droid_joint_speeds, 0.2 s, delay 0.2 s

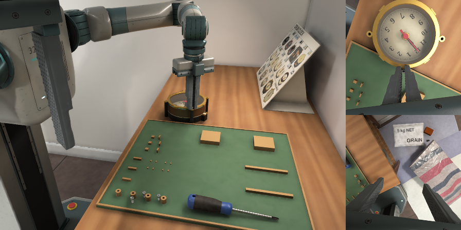R joints 150 71 -116 105 -63 115 -109, 428 -487 347, 0 0 -100, -58 -81 0, 92. L joints 94 43 -91 121 -86 90 -157, 509 183 81, -1 0 -100, 82 58 -1, 8. Torso joints 619. Base. Camera 626 -665 508, -19 86 -48, 98 21 0

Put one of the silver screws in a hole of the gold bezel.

[0.00, -0.01, 0.00, -0.01, 0.00, 0.01, 0.00, 0.28, 0.06, 0.00, -0.06, 0.00, 0.02, -0.04, 1.93, 0.82, -0.005, 0.000, 0.000, 0.00]
